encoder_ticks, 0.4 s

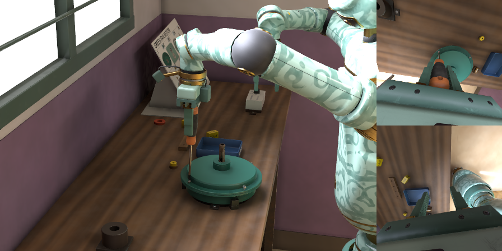R joints 117 75 -91 132 -119 120 -83, 381 -310 191, 0 0 -100, -99 -17 0, 52. L joints 134 23 -119 92 144 -90 82, 533 116 207, 1 2 -100, -6 -100 -2, 32. Torso joints 234. Base. Camera 243 1558 801, 19 -91 -37, -98 -21 1
3382,2902,1011,3550,691,3411,1105,52,3572,2309,698,3098,3692,1020,2980,32,234,0,0,2048

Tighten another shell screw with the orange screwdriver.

3382,2903,1011,3550,692,3411,1105,52,3578,2302,677,3098,3691,1042,3538,23,234,0,0,2048
